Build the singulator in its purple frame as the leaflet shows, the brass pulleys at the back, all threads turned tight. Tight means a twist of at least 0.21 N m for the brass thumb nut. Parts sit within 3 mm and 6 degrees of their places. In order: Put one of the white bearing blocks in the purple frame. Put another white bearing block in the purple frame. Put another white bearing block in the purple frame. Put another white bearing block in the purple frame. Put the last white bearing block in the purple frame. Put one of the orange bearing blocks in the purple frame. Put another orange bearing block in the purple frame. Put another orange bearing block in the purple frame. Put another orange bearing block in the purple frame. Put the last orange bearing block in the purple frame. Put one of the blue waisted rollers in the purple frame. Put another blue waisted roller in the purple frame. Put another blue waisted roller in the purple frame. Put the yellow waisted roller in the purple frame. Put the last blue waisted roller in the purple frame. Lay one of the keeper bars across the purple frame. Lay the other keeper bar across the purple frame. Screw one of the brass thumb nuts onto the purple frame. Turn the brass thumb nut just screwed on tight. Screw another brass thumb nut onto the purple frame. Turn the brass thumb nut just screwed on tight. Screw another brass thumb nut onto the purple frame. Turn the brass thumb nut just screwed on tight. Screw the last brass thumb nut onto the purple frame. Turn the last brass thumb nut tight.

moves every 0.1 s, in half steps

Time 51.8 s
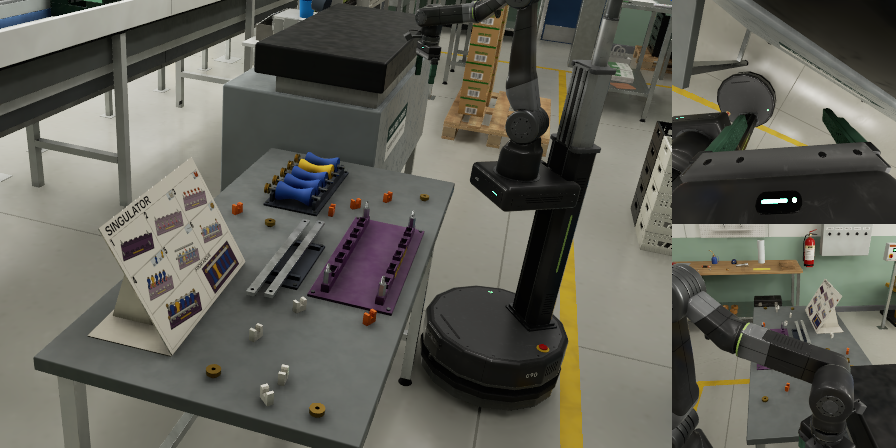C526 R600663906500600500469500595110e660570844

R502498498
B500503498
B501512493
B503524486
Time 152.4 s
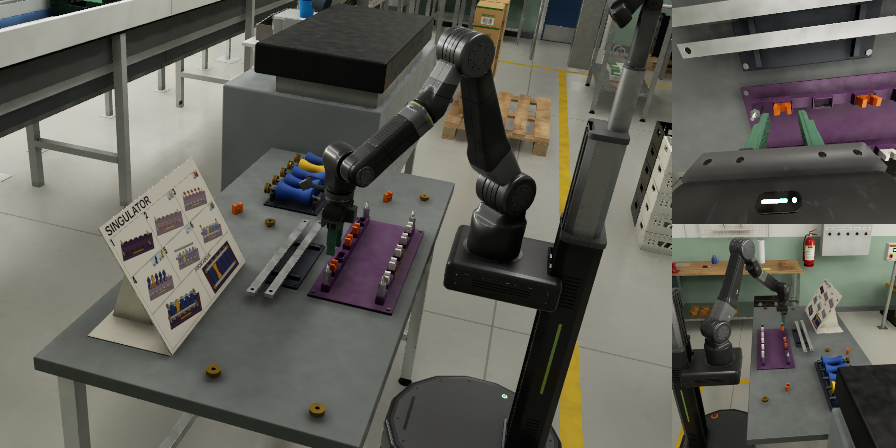C526 R518703634500600500530500595041e583582652

R458446556500508500500
R443474575500508500500
R436492581500508500500
R436498581500510500500
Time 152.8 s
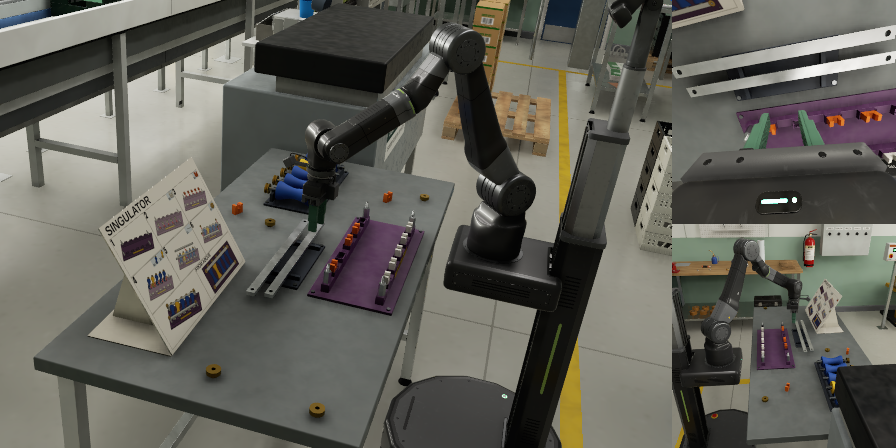C526 R505698650500600499536501593041e579582660

R439500583502510499500
R439498583502508501500
R439498583501508502500
R439500583500510500500
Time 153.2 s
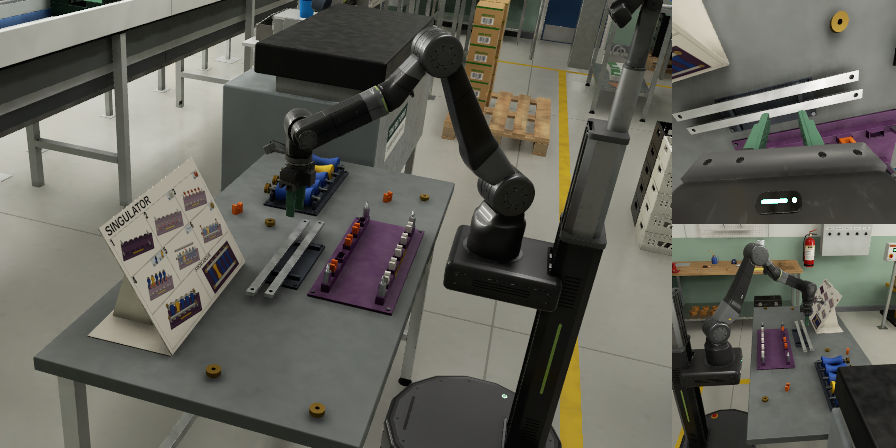C526 R493698666500600500541500591041e569587667

R437500583500510500500
R436498581501510502500
R438498581501510502500
R439498583501508502500
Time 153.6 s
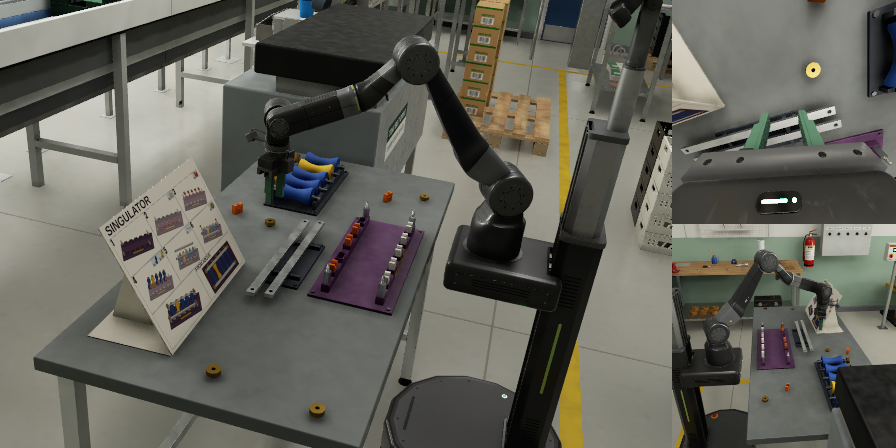C526 R477698686500600499549500587041e559594675

R439498583500508500500
R438498581500510500500
R438500581501510502500
R439502583502508501500
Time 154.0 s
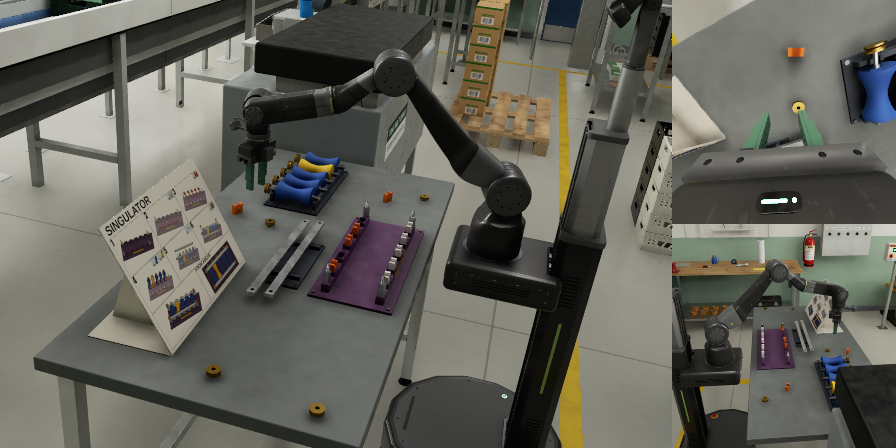C526 R462698705500600499555500584041e548605684

R439508583502508501500
R446528570501510502500
R458554554500510500500
R475564535500508500500
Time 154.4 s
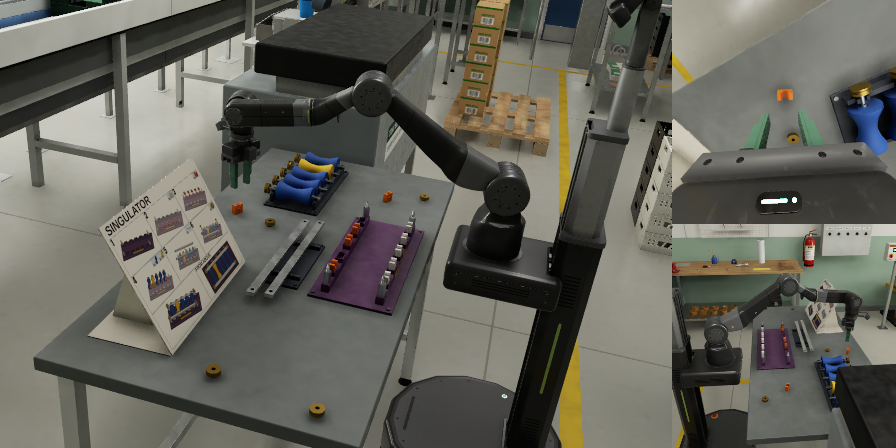C526 R451707719501600500561500580041e537622692

R492554515
R501532502501502502500
R503514497
hold
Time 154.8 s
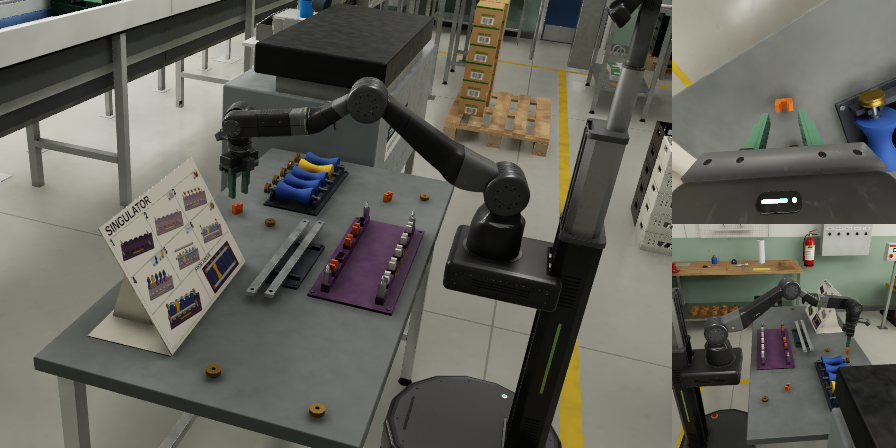C526 R450713720500600500562500579041e535626693

hold
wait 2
R501510502
R499526502
R499538502
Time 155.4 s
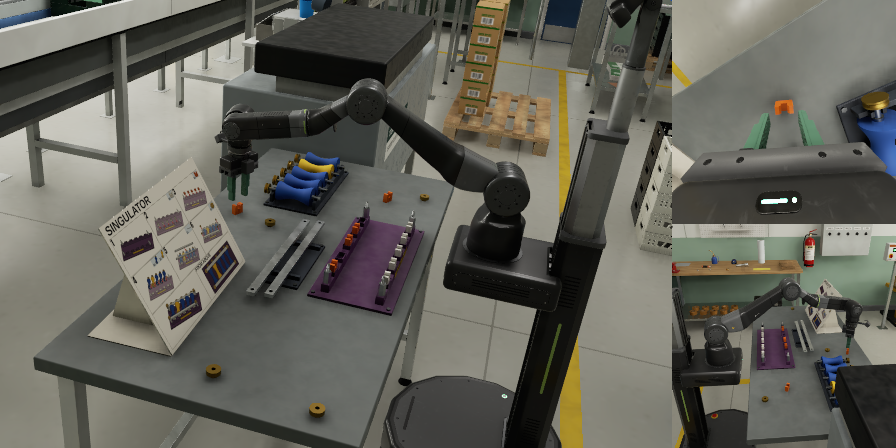C526 R450716720500600500562500579041e534628693

R502542501
R504534501
R502522499501500502500
R502510499
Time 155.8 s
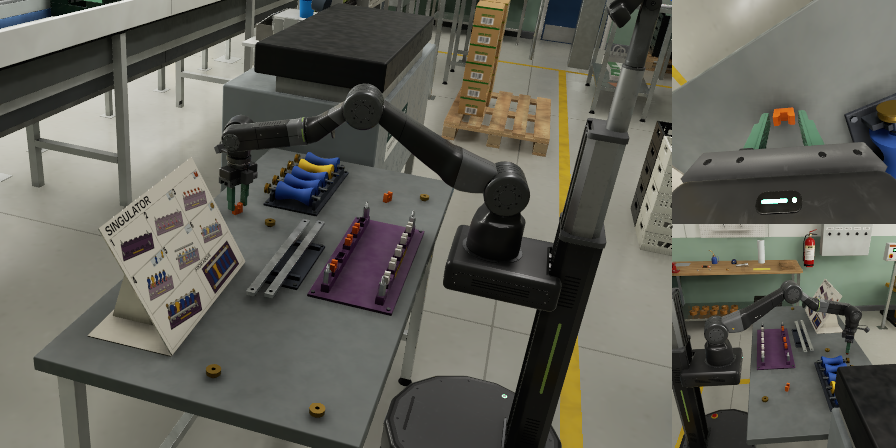C526 R450724720500600500562500579041e532631693

hold
hold
R502498499500500500460
hold
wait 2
